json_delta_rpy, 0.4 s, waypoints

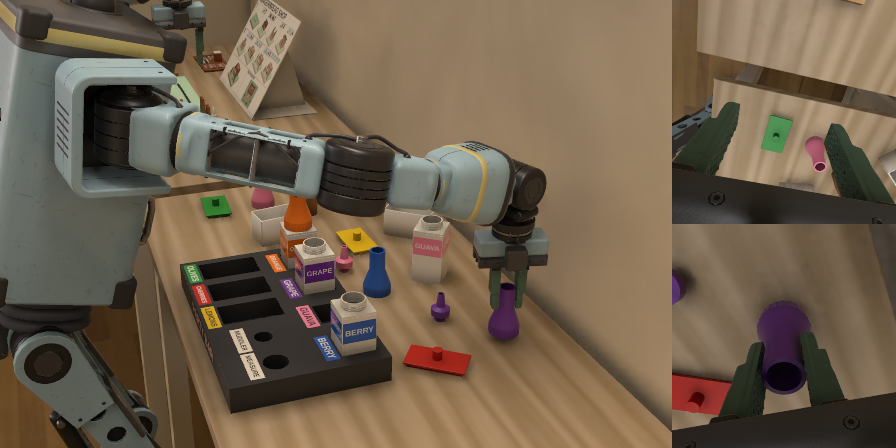R 571 -464 71, 0 0 -100, 92 -40 0, 28. L 350 435 292, 0 0 -100, 99 -17 0, 71. Base. Camera -287 -1472 829, 43 80 -43, 88 -48 -1

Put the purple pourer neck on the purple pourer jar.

{"right": {"position": {"x": -44.5, "y": 47.3, "z": 55.8}, "rotation": {"roll": -0.1, "pitch": 0.1, "yaw": 17.9}, "grip": 0.21}, "left": {"position": {"x": -0.5, "y": 0.2, "z": 0.3}, "rotation": {"roll": 0.0, "pitch": -0.1, "yaw": 0.0}}, "base": {"forward": -0.3, "left": -0.2, "turn_left": 0.0}}
